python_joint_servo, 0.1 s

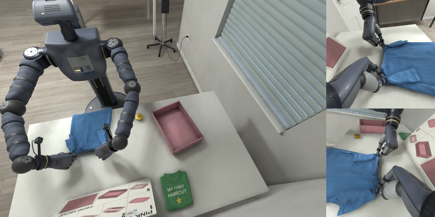R joints 81 20 -80 41 118 -84 -41, 619 -111 817, -45 8 -89, 36 93 -10, 0, tips 15 38 125, 17 51 126, 7 45 63, -10 43 56, -22 41 51. L joints 83 13 -85 37 122 -80 -40, 620 52 815, -44 -7 -89, -34 94 10, 0, tips 15 -39 123, 18 -54 124, 7 -45 63, -10 -43 56, -22 -42 51. Torso joints 553. Base. Camera 955 269 1677, -50 18 -85, 27 96 5
right.servo_j([1.414, 0.350, -1.389, 0.721, 2.064, -1.458, -0.710])
right.gripper.move(0.000)
right.move_thumb(0.015, 0.038, 0.125)
right.move_index(0.017, 0.051, 0.126)
right.move_middle(0.007, 0.045, 0.063)
right.move_ring(-0.010, 0.043, 0.056)
right.move_little(-0.022, 0.041, 0.051)
left.servo_j([1.444, 0.224, -1.479, 0.652, 2.131, -1.404, -0.703])
left.gripper.move(0.000)
left.move_thumb(0.015, -0.039, 0.123)
left.move_index(0.018, -0.054, 0.124)
left.move_middle(0.007, -0.045, 0.063)
left.move_ring(-0.010, -0.043, 0.056)
left.move_little(-0.022, -0.042, 0.051)
torso.move(0.553)
base.move(0.000, 0.000, 0.000)

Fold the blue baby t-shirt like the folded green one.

right.servo_j([1.418, 0.320, -1.403, 0.678, 2.047, -1.453, -0.681])
right.move_thumb(0.017, 0.058, 0.117)
right.move_index(0.021, 0.031, 0.117)
right.move_middle(0.007, 0.044, 0.063)
right.move_little(-0.021, 0.041, 0.052)
left.servo_j([1.445, 0.217, -1.493, 0.641, 2.116, -1.396, -0.664])
left.move_thumb(0.017, -0.052, 0.118)
left.move_index(0.019, -0.042, 0.119)
left.move_ring(-0.011, -0.043, 0.056)
left.move_little(-0.021, -0.041, 0.051)
